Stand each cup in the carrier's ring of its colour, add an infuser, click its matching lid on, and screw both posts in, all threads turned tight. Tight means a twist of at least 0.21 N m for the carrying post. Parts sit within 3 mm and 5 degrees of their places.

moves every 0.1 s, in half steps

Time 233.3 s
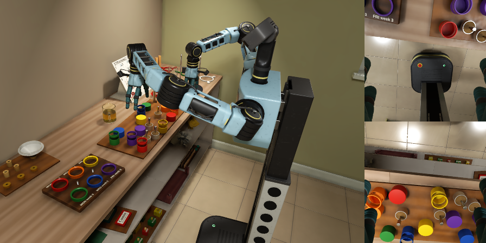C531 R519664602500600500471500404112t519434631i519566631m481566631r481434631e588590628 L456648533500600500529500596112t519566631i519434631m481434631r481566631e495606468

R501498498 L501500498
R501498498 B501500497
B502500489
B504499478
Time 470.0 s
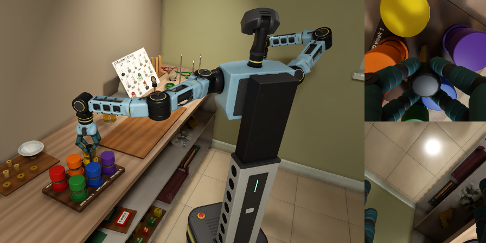C531 R624663657500600500404500471112t519434631i519566631m481566631r481434631e685589615 L406693502500600500600500505010t520513630i519487631m481488630r481512630e482633493

L502498499501398502500t500504500i500495500m500495500r500505500
L502498499501368502500t499507500i500493500m500493500r500508500e502512499
L502498499500352500500t499507500i500493500m500492500r500508500
L502498499500346500500t499504500i500497500m500496500r500505500
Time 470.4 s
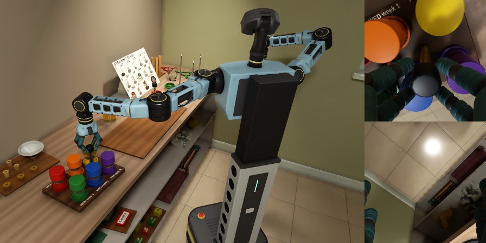C531 R624663657500600500404500471112t519434631i519566631m481566631r481434631e685589615 L406692502500600500581500559023t519519630i519481631m481481630r481519631e482634493

L502500499500344500500t500501501m500499501r500501501e500504500
L502498499498346501500
L504498499498346501500e501514502
L504496499500346500500
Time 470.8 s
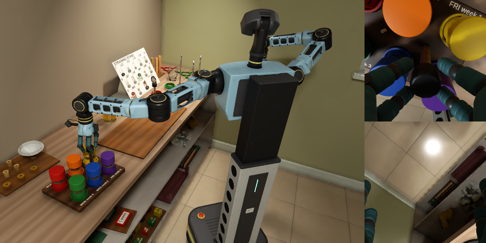C531 R624663657500600500404500471112t519434631i519566631m481566631r481434631e685590615 L406693502500600500501500600025t519520631i519480631m481480631r481520631e482634493

L504498499501344502500
L502500499501344502500e502508499
L502498499498344501500
L502498499500346500500e499510502
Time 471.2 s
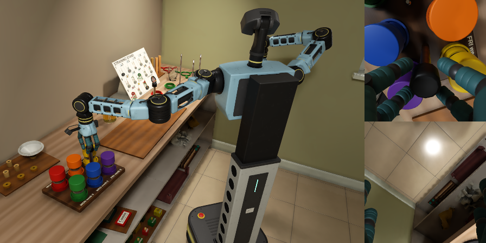C531 R624664657500600500404500471112t519434631i519566631m481566631r481434631e685589615 L406693502500600500426500568025t519520631i519480631m481480631r481520631e482636493

L502498499500346500500
L502498499501346502500
L502498499500344500500e501508502
L502498499500344500500
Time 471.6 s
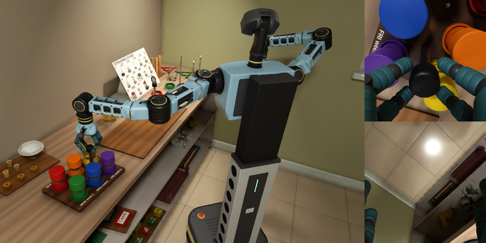C531 R624663657500600500404500471112t519434631i519566631m481566631r481434631e685589615 L406693502500600500400500491025t519520631i519480631m481480631r481520631e482636493

L502498499500344500500e499514504
L502498499498346501500
L502498499500346500500
L504498499500346500500e502510501
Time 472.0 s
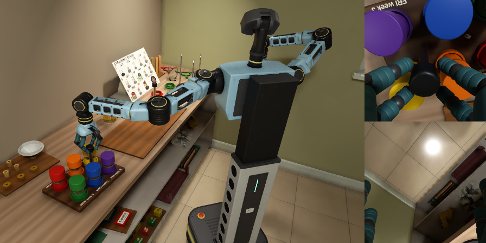C531 R624663657500600500404500471112t519434631i519566631m481566631r481434631e685589615 L406693502500600500431500427025t519520631i519480631m481480631r481520631e482638494

L504498499501344502500
L504498499501344502500e501518502
L502498499500344500500
L502498499500346500500
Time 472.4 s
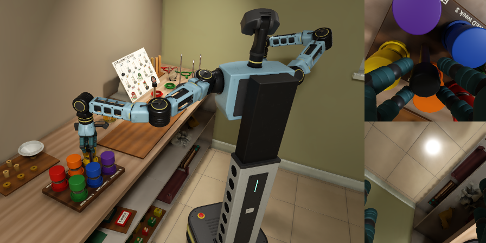C531 R624664657500600500404500471112t519434631i519566631m481566631r481434631e685589615 L406693502500600500518500402025t519520631i519480631m481480631r481520631e482640494

L502498499500346500500e498516507
L502498499500346500500
L502498499501352502500
L502498499501390502500
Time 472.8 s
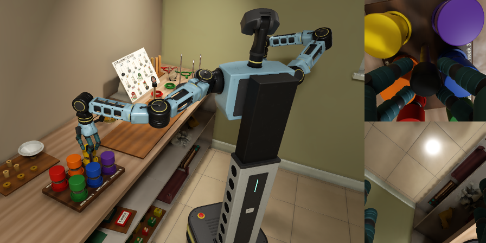C531 R624663657500600500404500471112t519434631i519566631m481566631r481434631e685589615 L406693502500600500584500446025t519520631i519480631m481480631r481520631e482642495

hold
L502498499500474500500
hold
hold
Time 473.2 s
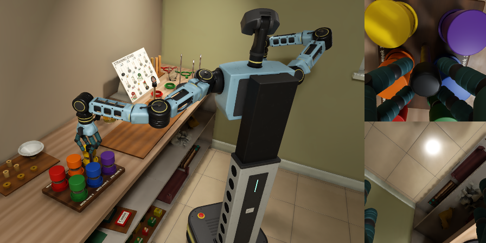C531 R624664657500600500404500471112t519434631i519566631m481566631r481434631e685589615 L406693502500600500593500462025t519520631i519480631m481480631r481520631e482642495

hold
L504498499500502500500t500494500i500504500m500505500r500494500
L504498499500506500500
L504498499500510500500t500494500i500504501m500505500r500494500
L502498499500514500500t500494500i500504501m500505500r500494500
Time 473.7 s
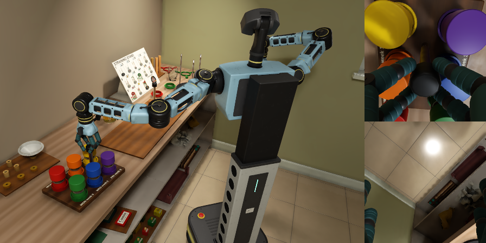C531 R624663657500600500404500471112t519434631i519566631m481566631r481434631e685589615 L406693502500600500592500460016t519515632i519483631m481484631r481515632e482642495

L502498499500526500500t500499500i500505500m500505500r500494500e501504502
L500500500500544500500i500506500m500501500r500499500
L500500500500578500500t500495498i500506498m500506498r500494497
L502500499500612500500t500489495i500513494m500513494r500485493e501490496
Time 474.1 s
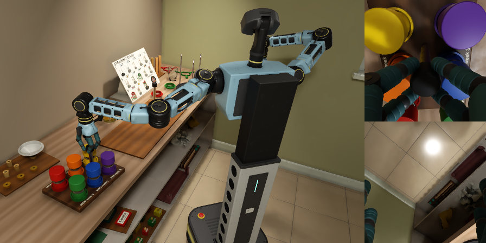C531 R624663657500600500404500471112t519434631i519566631m481566631r481434631e685589615 L406693502500600500582500442011t519513631i519486632m481487631r481513632e482642495

L502498499500636500500t499484493i500519490m500519491r500478489
L502498499500648500500i500520490m500519491r500478489e501490496
L502498499500652500500m500518491
L502498499500652500500r500481490
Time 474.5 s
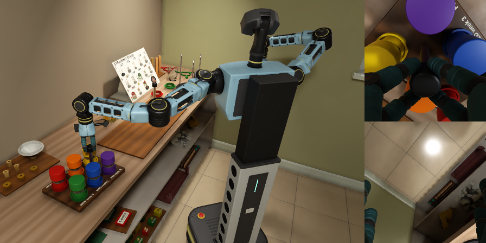C531 R624663657500600500404500471112t519434631i519566631m481566631r481434631e685589615 L406693502500600500521500402006t520510630i519488631m481490630r481510630e482640494

L502498499500654500500e499490498
L502496499500648500500
L502496499500628500500
L504496499500602500500
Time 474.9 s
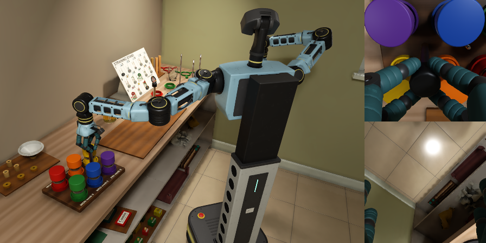C531 R624663657500600500404500471112t519434631i519566631m481566631r481434631e685589615 L406693502500600500445500417006t520510630i519487631m481490630r481509630e482638494

L504496499500582500500e499496498
L504496499500570500500
L502496499500566500500
L502496499500566500500
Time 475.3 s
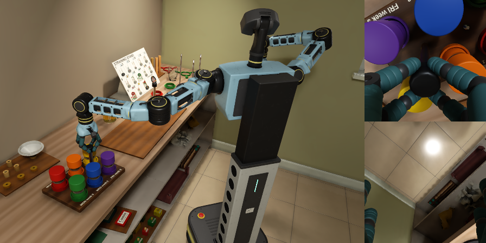C531 R624663657500600500404500471112t519434631i519566631m481566631r481434631e685589615 L406693502500600500415500447006t520510630i519488631m481490630r481510630e482638493

L502496499500566500500e499500502
L502496499500566500500
L502496499500564500500
L501496498500564500500
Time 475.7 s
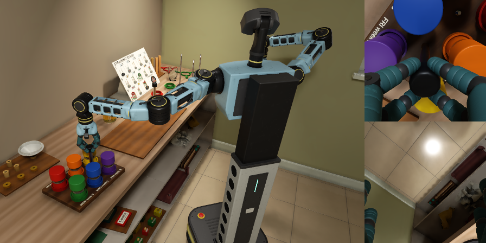C531 R624663657500600500404500471112t519434631i519566631m481566631r481434631e685589615 L406693502500600500403500475006t520510630i519487631m481490630r481509630e482637493

L503496497500564500500
L503496497500566500500
L501496498500566500500e502498499
L501496498500566500500t499489495i501521489m501517491r501482491
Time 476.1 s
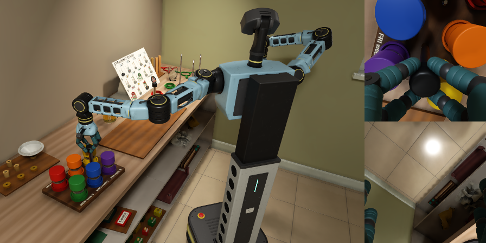C531 R624664657500600500404500471112t519434631i519566631m481566631r481434631e685589615 L406693502500600500401500514006t520509630i519487631m481490630r481509630e482636493

L501496498500564500500
L501496498500564500500
L501496498500564500500
L501496498500566500500e502500499
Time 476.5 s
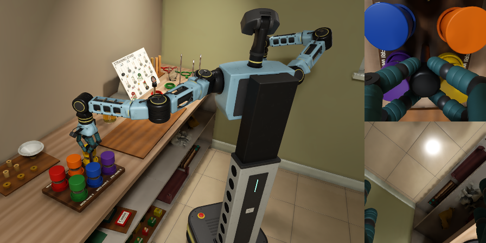C531 R624664657500600500404500471112t519434631i519566631m481566631r481434631e685589615 L406693502500600500410500543006t520510630i519488631m481490630r481510630e482636493

L501496498501566502500
L501496498501566502500
L501496498500564500500
L501496498500564500500
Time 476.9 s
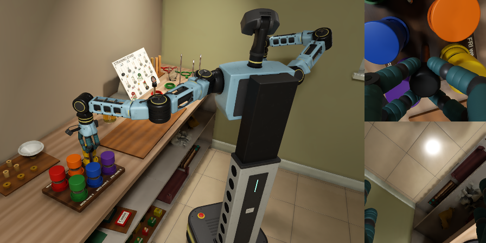C531 R624664657500600500404500471112t519434631i519566631m481566631r481434631e685589615 L406693502500600500434500575006t520510630i519488631m481490630r481510630e482636493

L501496498500564500500
L501496498500566500500e500498500
L501496498500566500500
L501496498500566500500
